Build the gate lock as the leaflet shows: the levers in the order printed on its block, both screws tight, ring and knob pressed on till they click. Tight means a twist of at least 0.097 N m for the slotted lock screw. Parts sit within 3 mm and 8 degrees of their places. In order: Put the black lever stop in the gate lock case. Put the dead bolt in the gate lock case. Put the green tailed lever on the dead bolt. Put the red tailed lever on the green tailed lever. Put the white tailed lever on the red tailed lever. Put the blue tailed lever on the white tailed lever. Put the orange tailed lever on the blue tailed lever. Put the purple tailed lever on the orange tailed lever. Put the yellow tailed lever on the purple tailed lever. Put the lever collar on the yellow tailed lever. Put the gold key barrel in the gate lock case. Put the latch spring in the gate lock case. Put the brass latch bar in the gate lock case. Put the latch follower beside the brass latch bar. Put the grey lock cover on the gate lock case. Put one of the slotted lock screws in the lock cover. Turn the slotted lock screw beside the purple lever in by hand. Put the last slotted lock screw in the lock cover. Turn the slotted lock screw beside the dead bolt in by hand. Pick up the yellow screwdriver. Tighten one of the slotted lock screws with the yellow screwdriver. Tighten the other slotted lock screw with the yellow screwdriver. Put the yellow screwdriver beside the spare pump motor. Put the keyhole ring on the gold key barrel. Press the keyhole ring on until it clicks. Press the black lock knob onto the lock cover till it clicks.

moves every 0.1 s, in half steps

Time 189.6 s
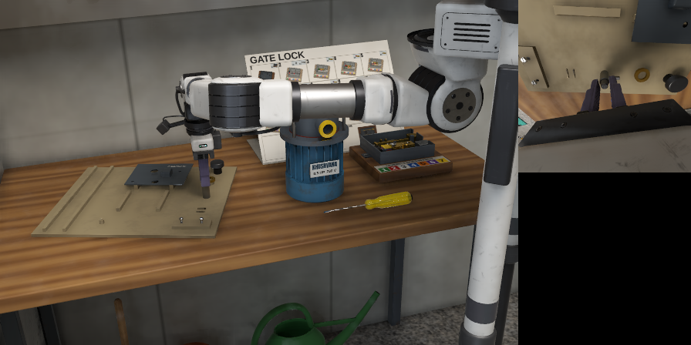C525 R459657576500600500484500599012e485581492

hold
hold
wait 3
R500480500
R500458500
R500428500
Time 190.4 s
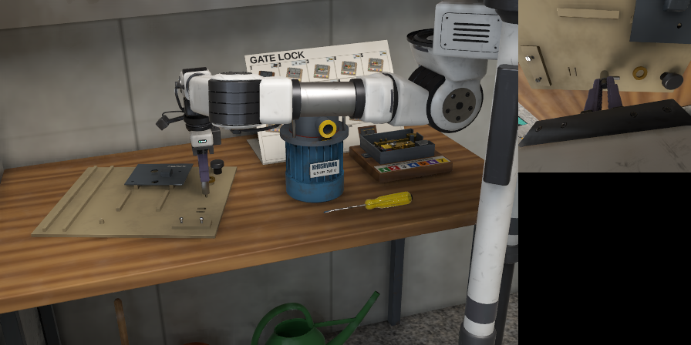C525 R459653576500600500483500599011e485579491

R505406506
R525398529500498500500
R549408559500494500500
R566426583498490500500
R577442594498490500500
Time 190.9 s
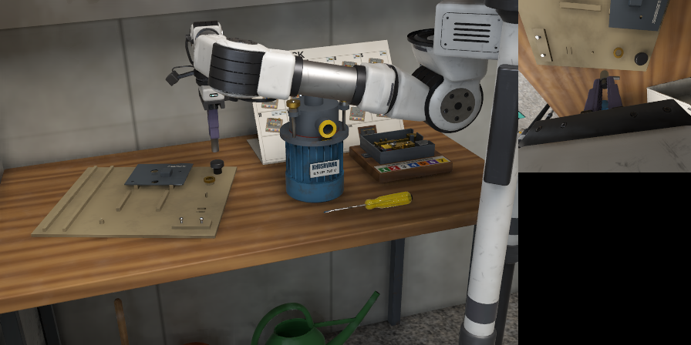C525 R467629587500600500479500598011e486566499

R585450597500490500500
R591456594502488500500
R599462590502488500500
R608468581500488500500
R616476569500488500500
